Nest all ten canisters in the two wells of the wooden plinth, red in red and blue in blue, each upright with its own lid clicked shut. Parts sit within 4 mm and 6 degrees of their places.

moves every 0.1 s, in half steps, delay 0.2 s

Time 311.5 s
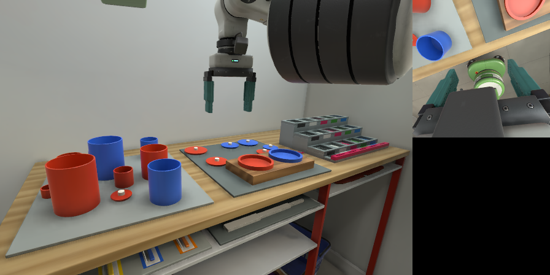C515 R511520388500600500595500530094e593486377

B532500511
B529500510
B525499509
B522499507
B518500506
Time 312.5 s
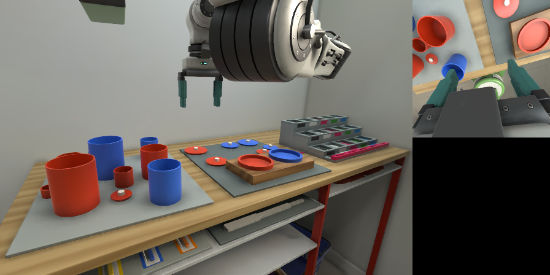C515 R495520409500600500594500535094e577486401

hold
R490504508500498500460e493482504
R474508520500494500460e485464511
R451514539500490500460e468448523
R433520553500486500500e443466539
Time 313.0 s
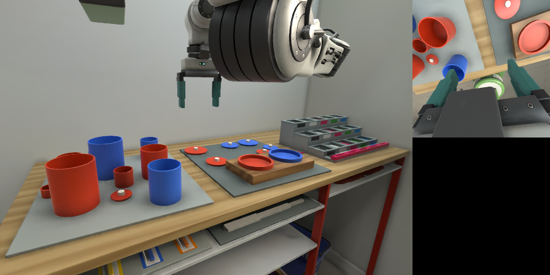C515 R493521410500600500593500537094e576483402

R420526565502482500500e426494550
R413530569502480500460
R411534569501480502460
R413540569501482502463
R420552565502484500500
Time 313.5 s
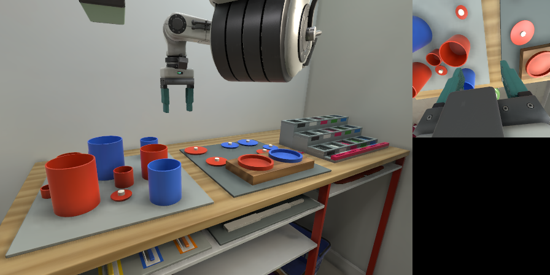C515 R472528426500600500586500551060e557481414

R428566558500484500500
R446586542500488500500
R464600528502492500500e465552508
R483606512e485550501
R495600505
